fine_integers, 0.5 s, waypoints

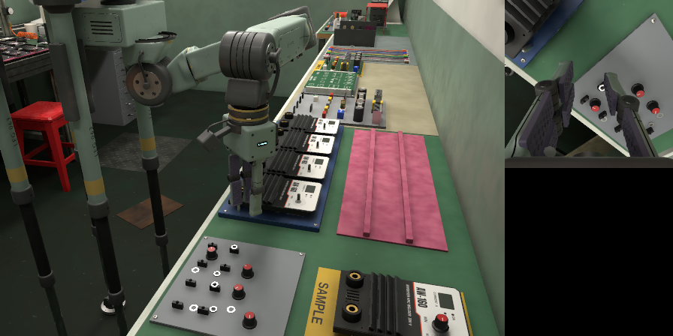R 564 -329 890, 0 0 -100, 72 -70 0, 32. Base. Camera 735 -927 1264, -24 86 -45, 96 26 0
56403,-32861,89015,-28939,-12190,29,3243,0,0,0

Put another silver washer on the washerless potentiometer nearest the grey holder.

50362,-41714,86928,-23028,-21400,2,3247,4,-1,0
